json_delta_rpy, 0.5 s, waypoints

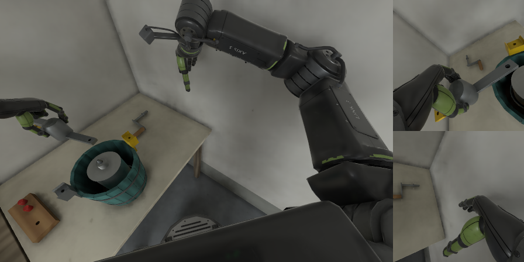R 555 -73 1149, 0 -1 -100, 100 0 0, 96, tips 15 -12 123, 21 106 124, 4 106 125, -13 107 122, -28 104 102. L 500 389 1064, 1 1 -100, -86 51 0, 47, tips 15 -15 124, 24 -79 125, 6 -76 125, -10 -43 56, -22 -42 51. Base. Camera 98 -13 1432, 60 -13 -79, -22 -98 0

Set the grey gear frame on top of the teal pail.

{"right": {"position": {"x": -0.3, "y": -0.2, "z": 0.2}, "rotation": {"roll": 0.1, "pitch": -0.1, "yaw": 0.0}, "thumb": {"thumb_x": 0.0, "thumb_y": 0.1, "thumb_z": 0.0}}, "left": {"position": {"x": -29.8, "y": -37.6, "z": 8.4}, "rotation": {"roll": -0.3, "pitch": 0.0, "yaw": -30.9}, "grip": 0.33, "thumb": {"thumb_x": 4.0, "thumb_y": -39.1, "thumb_z": -12.1}, "index": {"index_x": -2.0, "index_y": 21.7, "index_z": -4.3}, "middle": {"middle_x": -0.3, "middle_y": 17.1, "middle_z": -5.4}, "ring": {"ring_x": -0.1, "ring_y": -0.2, "ring_z": -0.3}, "little": {"little_x": 0.5, "little_y": 0.4, "little_z": 0.3}}}
